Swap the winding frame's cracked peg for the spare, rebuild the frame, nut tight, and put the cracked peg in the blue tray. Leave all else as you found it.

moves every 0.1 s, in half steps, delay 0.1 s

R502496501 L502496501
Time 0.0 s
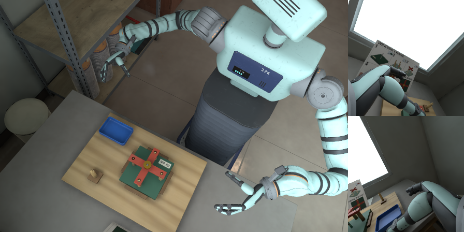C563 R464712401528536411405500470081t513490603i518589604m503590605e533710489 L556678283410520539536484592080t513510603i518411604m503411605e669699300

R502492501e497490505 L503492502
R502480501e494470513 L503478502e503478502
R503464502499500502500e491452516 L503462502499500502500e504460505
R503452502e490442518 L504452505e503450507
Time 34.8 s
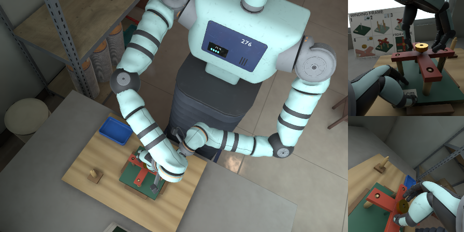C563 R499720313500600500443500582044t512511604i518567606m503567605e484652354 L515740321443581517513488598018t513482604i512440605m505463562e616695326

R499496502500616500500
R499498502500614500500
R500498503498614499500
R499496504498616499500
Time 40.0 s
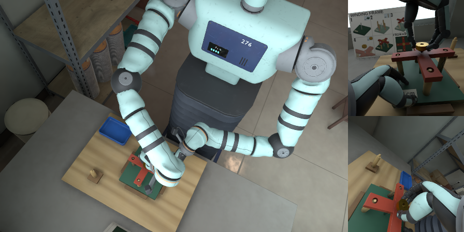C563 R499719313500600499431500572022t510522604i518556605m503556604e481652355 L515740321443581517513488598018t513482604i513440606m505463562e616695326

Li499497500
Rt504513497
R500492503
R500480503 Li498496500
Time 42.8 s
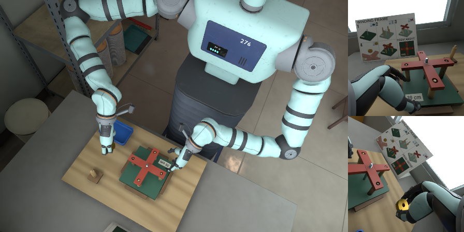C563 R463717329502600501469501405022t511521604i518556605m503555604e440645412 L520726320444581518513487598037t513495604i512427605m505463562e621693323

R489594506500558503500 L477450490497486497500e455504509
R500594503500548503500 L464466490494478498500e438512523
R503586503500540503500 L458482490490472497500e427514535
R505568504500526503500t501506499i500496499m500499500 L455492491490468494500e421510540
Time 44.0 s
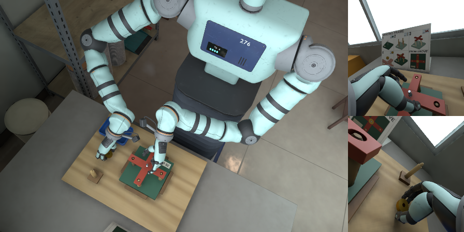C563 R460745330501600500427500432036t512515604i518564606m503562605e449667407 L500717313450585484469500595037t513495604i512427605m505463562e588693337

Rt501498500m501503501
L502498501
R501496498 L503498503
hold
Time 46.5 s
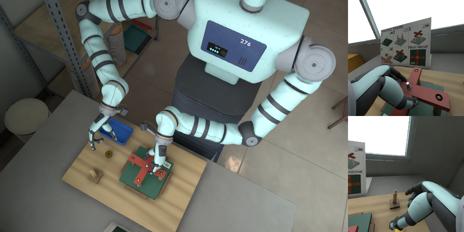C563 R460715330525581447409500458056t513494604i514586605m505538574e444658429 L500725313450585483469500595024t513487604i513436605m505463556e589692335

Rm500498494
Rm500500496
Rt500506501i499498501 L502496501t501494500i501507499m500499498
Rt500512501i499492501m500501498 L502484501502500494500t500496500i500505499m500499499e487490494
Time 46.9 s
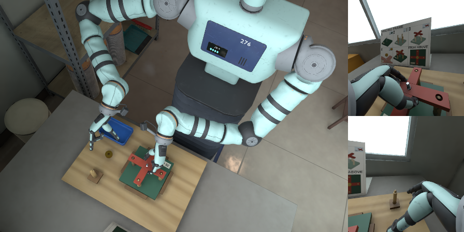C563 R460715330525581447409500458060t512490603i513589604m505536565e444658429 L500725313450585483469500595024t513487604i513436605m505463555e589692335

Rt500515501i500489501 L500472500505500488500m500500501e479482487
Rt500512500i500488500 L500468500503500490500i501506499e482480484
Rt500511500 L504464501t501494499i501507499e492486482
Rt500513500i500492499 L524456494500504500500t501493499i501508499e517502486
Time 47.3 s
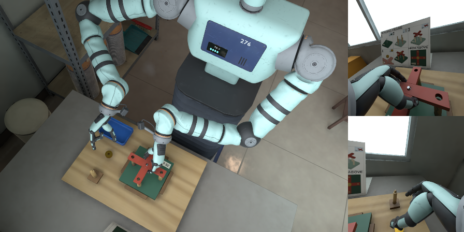C563 R460715330525581447409500458040t513504605i513576606m505537563e444658429 L500721313455588485469500595025t512487605i512436605m505463555e586689332

R508496499t500508500i500489500 L548452484500508500500t501494499i500507499m500500499e543514484
R526500494500496500500t500504500i500488500 L577466472500512500500t501495500i501506500e574514469
R543506490500492500500t500502500i500495500 L598488463500516500500t501494499i501506499
R550508488500490500500t500502500i500496500 L606498459500518500500t501493499i501507499e615510470
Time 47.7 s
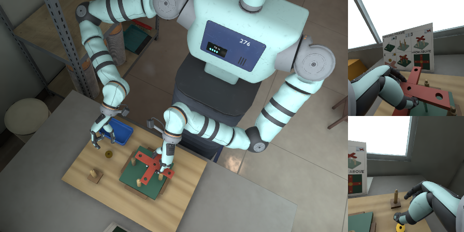C563 R463716329527581447410500456023t513515605i513563605m505536563e444661427 L512712309454588489476500597025t513487604i513437605m505463554e602692325

R553510488500488500500t500500499i500499500 L606500459500518500500t501492499i501508499
R550510488500488500500t500503499i500495499m500500499e508520478 L605500461498518499500t501491499i501509499m500499499
R549510489500490500500t500502500i500499500m501500500e510520477 L598498466498516499500t501490499
R550508488500490500500t500502500i500497500e511522478 L561498478
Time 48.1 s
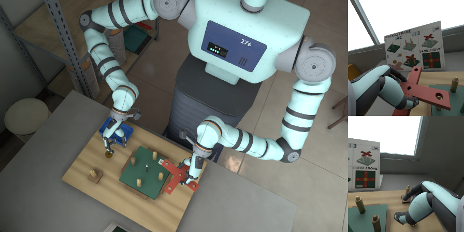C563 R475719326531581450415500448019t513517604i513560605m505536562e447666423 L535713300453588495490500600024t513487604i513437605m505463554e629688318

R547508488500488500500t501506499i501494499m500500498e513520479 L522498493i501510498m500500499
R528504495t500501500i500499500m499500500e508512488 Lt500493499i500508498
Rt500499500i500502500e501504496 Lt500496500i500505499
Rm500500501 Lt500497500i500504500m500500502
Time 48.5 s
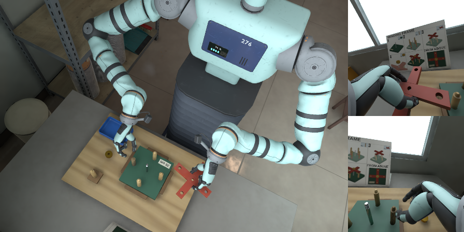C563 R483720324534581452418500443015t513520604i513557605m505536561e448669420 L540713298453588496492500600024t513487604i512437605m505462553e632687317

L502496501500502500500m500501503
hold
Lm500500502
R503500500t500502500i500499500
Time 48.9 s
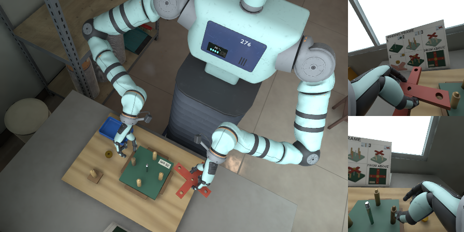C563 R482720324534581452418501443018t513518604i513560605m505536562e448669420 L540713298453588496493500600025t513487605i512437606m505463555e632687317

R507514495i500498500
R512528489499500502500t500503500i500497500m500500498
R512528489t500499500i500501500m500500501
R512524489t500503500i500497500m500500499
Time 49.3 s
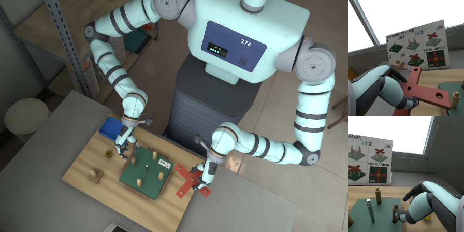C563 R484725322534581451418500443015t513520604i513558605m505536561e451673418 L540713298453588496493500600025t513488605i512437606m505463556e632687317

R511518491t500501500i500499500m500500501
R508512494t500503500i500496500
R504506498t500503500i500496500
hold
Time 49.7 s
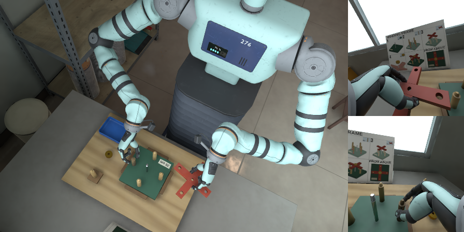C563 R486729320534581451418500443012t513522604i513556605m505536562e453676416 L540713298453588496493500600025t513488605i512437606m505463556e632687317

R502496501t500503500i500496500
Rt500503500i500496500
Ri500496500
Rt499503500i500496500
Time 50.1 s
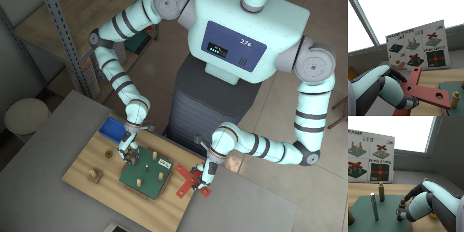C563 R486729320533581451418500443007t513525604i513552605m505536562e453676416 L540713298453588496493500600025t513488605i512437606m505463556e632687317

R502496501t500501500i500498499
R502488501t500503499i500497499m500500498
R500476503t500505499i500495499e490484497
R498460506m500500497
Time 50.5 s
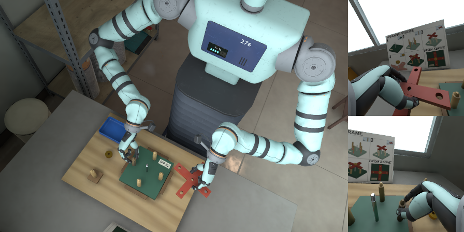C563 R486728320533581451418500443006t513525604i513551605m505536561e452674416 L540713298453588496493500600025t513488605i512437606m505463556e632687317

R493450515500498500500i501496499
R475464542502492501500t501504499m500500498
R458482570502488501500m500500498
R449492583502486501500e469428573
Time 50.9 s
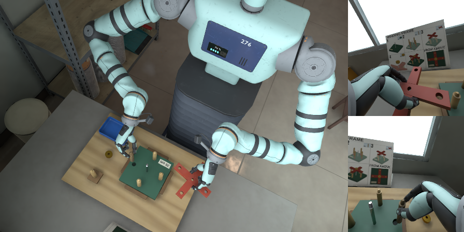C563 R481720327535581453420500440006t513526604i513551605m505536559e446665425 L540713298453588497493500600025t513488605i512437606m505463556e632687317

R448498585502486501500e476424571
R451500584503486503500e485426569
R452498583503486503500
R451496582502486501500
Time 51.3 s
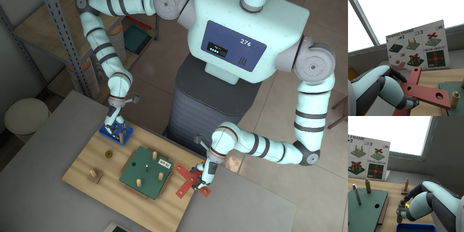C563 R470720346538583458427499432006t513526604i514551605m505536557e443648441 L540713298453588496493500600025t513488605i512437606m505463556e632687317

R452498580502486501500
R458510570503488503500
R469518555503492500500
R484512531501496498500
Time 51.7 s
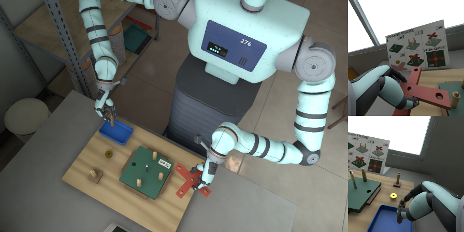C563 R461721361540584463433499426006t513526604i514551605m505536557e444639450 L540713298453588496493500600025t513488605i512437606m505463556e632687317

hold
R503498500
hold
hold
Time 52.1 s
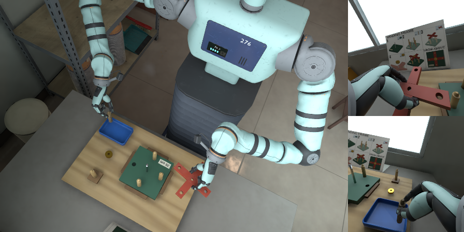C563 R459723365542583464435500424006t513526604i514551605m505536557e445639453 L540713298453588496493500600025t513488605i512437606m505463556e632687317

hold
hold
R503496500
hold
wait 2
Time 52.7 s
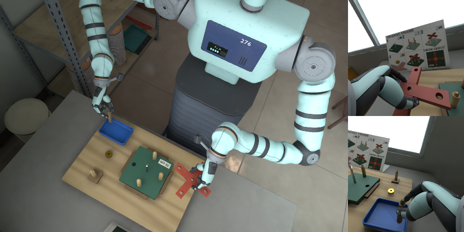C563 R459723364542584464434500424006t513526604i514551605m505536557e445639453 L540713298453588496493500600025t513488605i512437606m505463556e632687317

R496510502500500503500
R490526502
R493530502
R502526501
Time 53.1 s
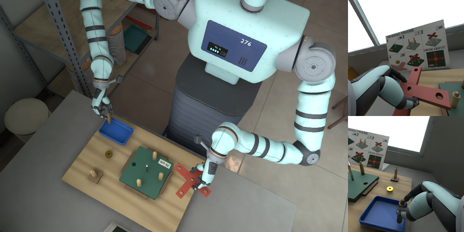C563 R457728365541584464435500424006t513526604i514551605m505536557e446644453 L540713298453588496493500600025t513488605i512437606m505463556e632687317

R515516492
R527506481e494516476
R532506475
R533510473
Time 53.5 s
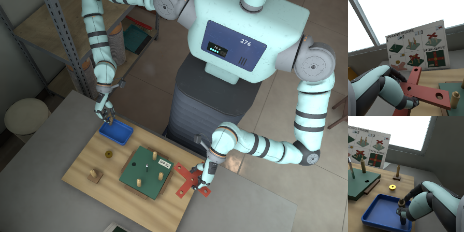C563 R462731361541584464434499424006t513526604i514551605m505536557e445648449 L540713298453588496493500600025t513488605i512437606m505463556e632687317

R531514476
R528520479
R524528481
R522532484t500503499i500497499
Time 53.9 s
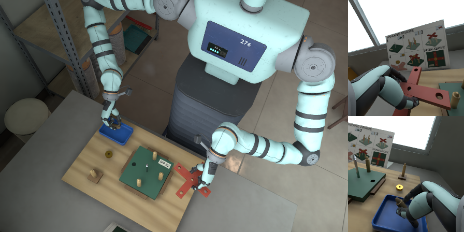C563 R467737356541584464434500424006t513526604i514551605m505536557e446656445 L540713298453588496493500600025t513488605i512437606m505463556e632687317

R516534490t500501500i500499500
R511534494t500499500i500501500
R508520497t500499500i500501500
R504504501t500498500i500502500
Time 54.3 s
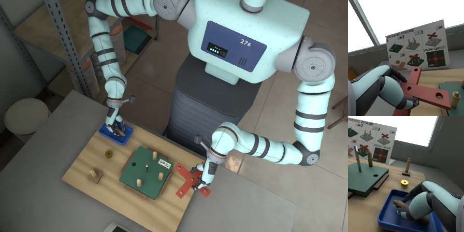C563 R470744354541584464435500424007t513525604i513551606m505536557e448663443 L540713298453588496493500600025t513488605i512437606m505463556e632687317

Rt500497500i500503500
Rt500497500i500504500
Rt500498500i500504500m500500502 Lt499495499
R503490500
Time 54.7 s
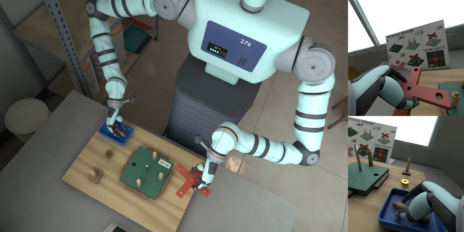C563 R470744354541584464434500424012t513522604i513555606m505536558e449664443 L540713298453588496493500600025t513487604i512437606m505463556e632687317

R503466500i499502500m500501503e487472497
R500438500m500500502e479450497
R500414497m500500502e474430499
R496408486500502500500t500497500i500503500e477432493
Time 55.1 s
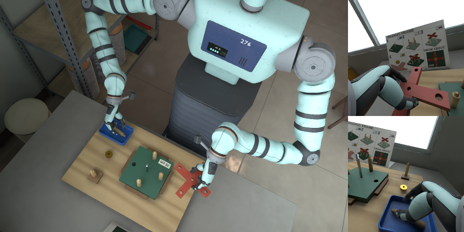C563 R469732353540584464434499425013t513521604i513557606m505537561e445653443 L540713298453588496493500600025t512487604i512437606m505463556e632687317

R481426457498512499500i500503500m500500502e481456476
R467452432497522497500t500497500e487490457
R458478417497526497500e493518444
R456494410497526497500 Lt501496500
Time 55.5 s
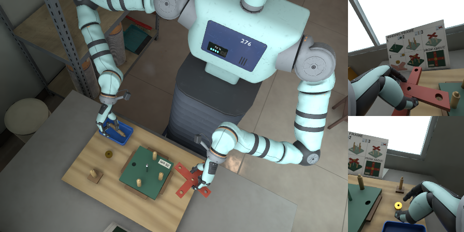C563 R464721342537583459426499433017t513519604i513560606m505536562e442648438 L540713298453588496493500600025t512487604i512437606m505463556e632687317

R456500407496526499500
R456502407497528500500
R456502410497528500500e514536422
R463502423497524500500e515528431
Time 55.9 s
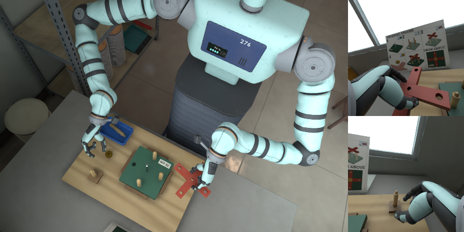C563 R453722321529582450414500449018t513518604i513560606m505537563e443656423 L540713298453588496493500600025t512487604i512437606m505463556e632687317

R481500457497514500500
R496498489499506502500
hold
hold
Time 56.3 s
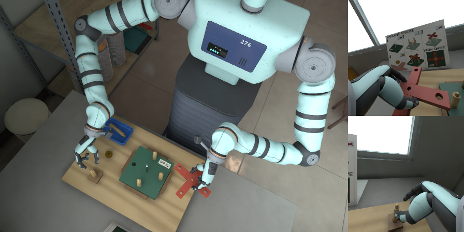C563 R449722313525581447410500457018t513518604i513560606m505537563e444660414 L540713298453588496493500600025t512487604i512437606m505463556e632687317

R502498501
Rt500502500i500498500
R501514493t500504499i500496499m500500499
R499538483500502500500t500501500i500499500m499500500
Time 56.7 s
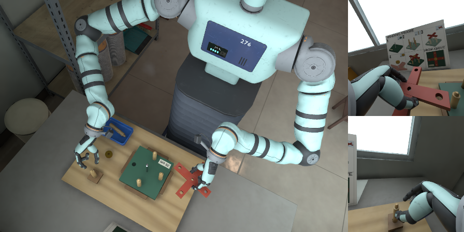C563 R448723313525581447410499457017t513519604i513559606m505537563e445660414 L540713298453588496493500600025t512487604i512437606m505463556e632687317

R501540480t500504500i500495500
R506528484
R508514491i500495500
Rt500504500i500494500m501500500
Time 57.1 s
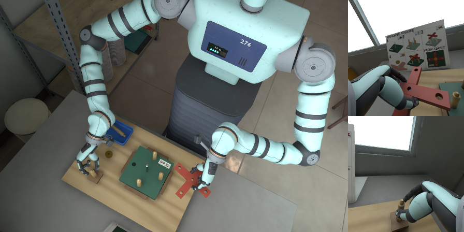C563 R449731308525581447409500458010t513523604i513554606m505536562e448667409 L540713298453588496493500600025t512487604i512437606m505463556e632687317

Ri500495500
Rt500503500i501494500
Rt499500500i501498499
Rt500503499i501495498m500500499
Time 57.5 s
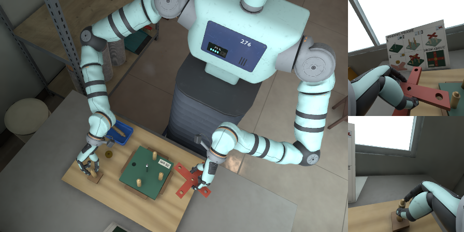C563 R449731308524581447409500458007t513525605i513550606m506536562e449667409 L540713298453588496493500600025t512487604i512437606m505463556e632687317

Rt500504499m500500497
R502488501t501506499
R502478501m500500497
R502462501m500500498e487474500
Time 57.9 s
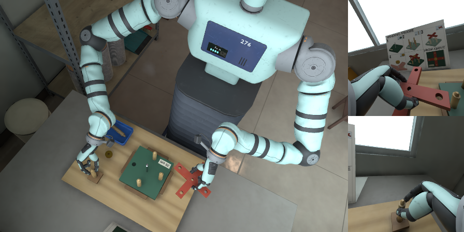C563 R449729308524581447409499458006t513525604i513550605m506537559e448666409 L540713298453588496493500600025t512487604i512437606m505463556e632687317

R506446502t500504499m500500498
R532452512500496500500
R565468522500490500500
R587482528500488500500
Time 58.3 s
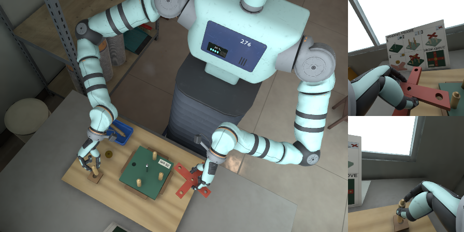C563 R456720311526581447411499455006t513525604i513550605m506537558e445662412 L540713298453588496493500600025t512487604i512437606m505463556e632687317

R595492531500488500500e505514510
R596496530501486498500
R593500530501486498500
R580510527498488499500
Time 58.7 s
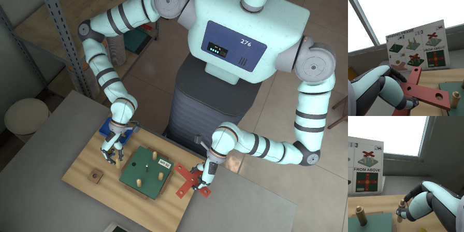C563 R477720317531581451416500446006t513525604i513550605m506537558e447666414 L540713298453588496493500600025t512487604i512437606m505463556e632687317

R561524521498492499500
R538520511500496500500
R515506505500498500500
hold
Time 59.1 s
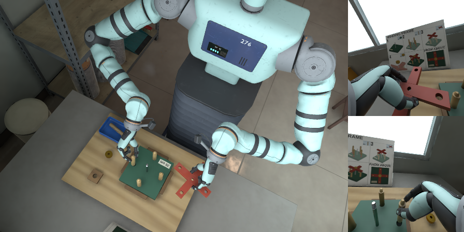C563 R486724320533581451418499443006t513525604i513550605m506537558e450671414 L540713298453588496493500600025t512487604i512437606m505463556e632687317

Rt501505499
hold
hold
hold
